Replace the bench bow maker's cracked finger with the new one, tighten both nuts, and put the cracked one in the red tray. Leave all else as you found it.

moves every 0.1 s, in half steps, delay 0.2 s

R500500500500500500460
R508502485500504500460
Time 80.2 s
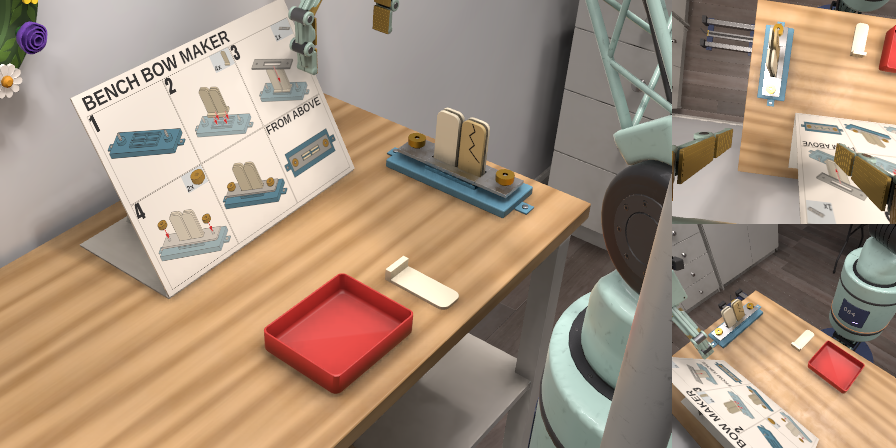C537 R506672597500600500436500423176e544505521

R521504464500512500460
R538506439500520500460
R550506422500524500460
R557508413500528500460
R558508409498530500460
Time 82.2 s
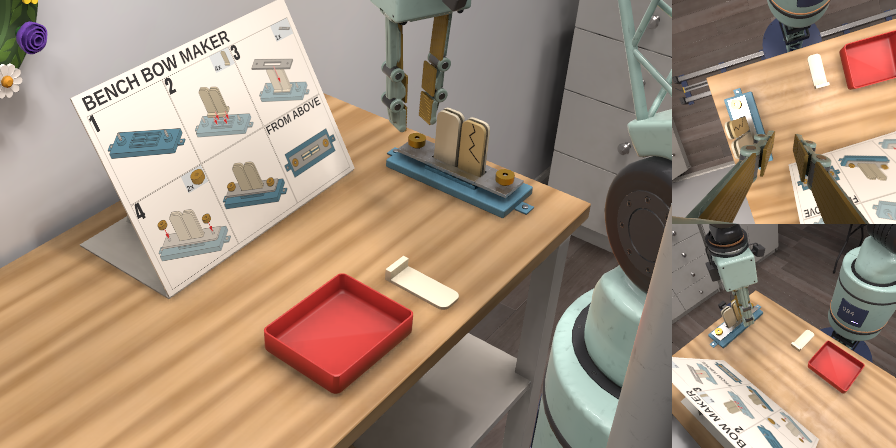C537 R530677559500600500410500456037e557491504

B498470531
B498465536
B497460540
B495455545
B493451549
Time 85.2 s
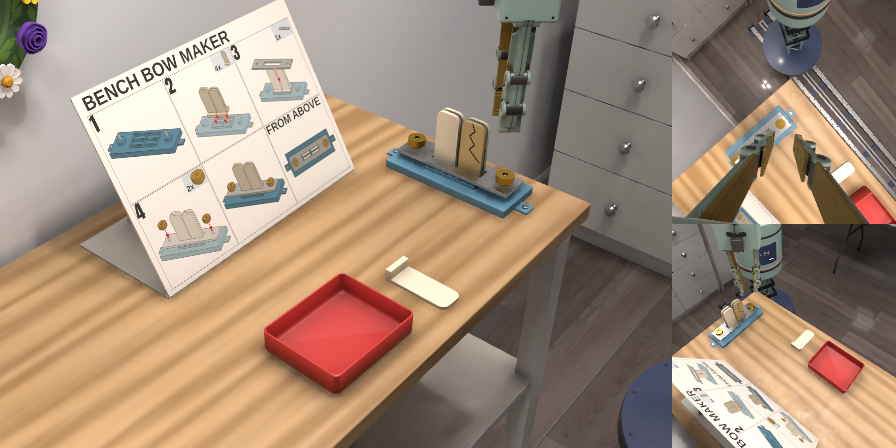C537 R566677559500600501503501400037e626491560

B485494518
B489496513
B494498507
hold
hold
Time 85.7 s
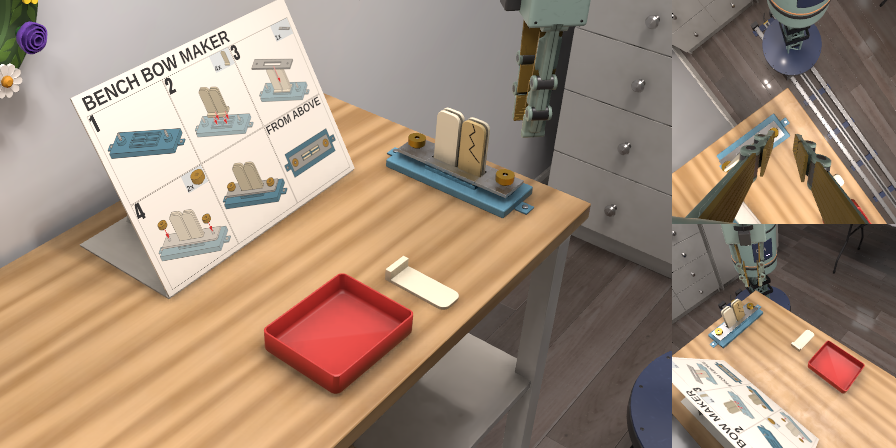C537 R573677555500600500510500401037e633491562

hold
R500508500e500508500
R500524500e500524500
R500540500e500538500
R500544500e502544499
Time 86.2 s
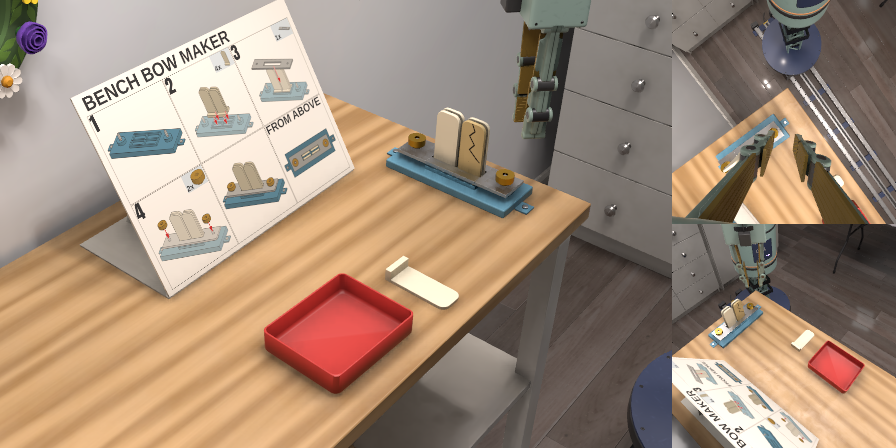C537 R573678555500600500510500401037e634492562

R500536500e504538499
R500522500e504524499
hold
hold
hold
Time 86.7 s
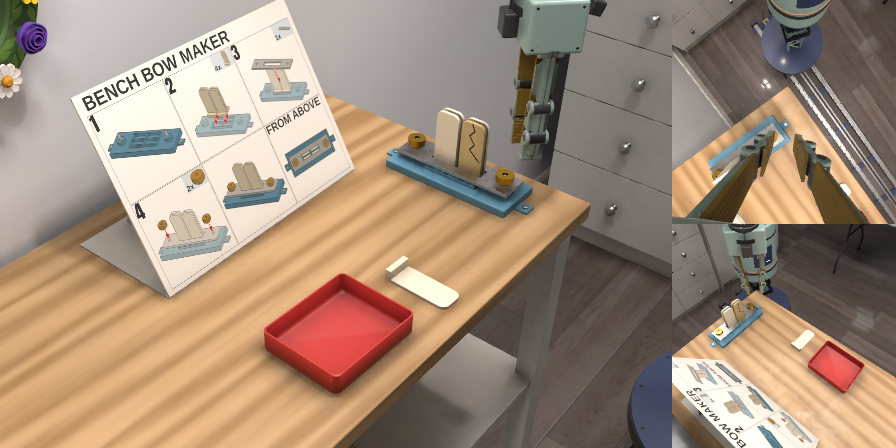C537 R573687556500600500510500401037e634501562

hold
R500506502500508500500
R497510505500518500500
R494516509500528500500
R491518510500534500500
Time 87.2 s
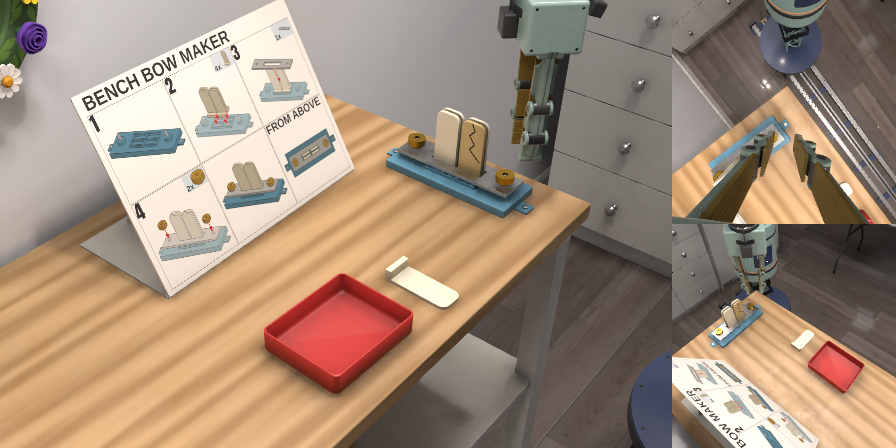C537 R573687556500600500506500400037e634501562

R491518510500536500500
R493518511502534500500
R493518511502534500500
R493520511500536502500
R493520511500536502500
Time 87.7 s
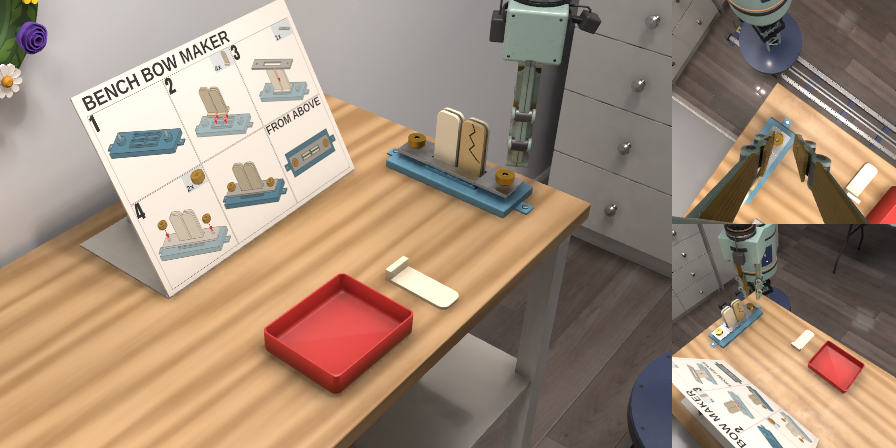C537 R571692559501600500473501404037e627505563

R493518511500534500500
R492518508502534500500
R494518509502534500500
R496522507500528500500
R494524507500520502500
